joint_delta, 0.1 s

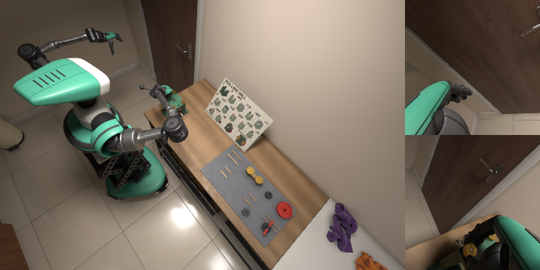R joints 117 38 -114 123 65 -49 65, 430 1 153, 2 2 -100, 84 55 3, 15, tips 12 38 121, 26 67 127, 7 69 127, -10 43 56, -22 42 51. L joints 77 116 -62 131 65 -63 55, 386 488 256, 18 11 -98, -85 -48 -21, 96, tips 15 12 123, 21 -106 124, 4 -106 125, -13 -107 122, -28 -104 102. Torso joints 308. Base. Camera 41 -734 1187, 35 31 -88, 76 -64 7

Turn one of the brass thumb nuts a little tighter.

R511467502526463390689485t505520490i494476492m499477490r500500500l501500501 L500500500500500500500500 B500500500
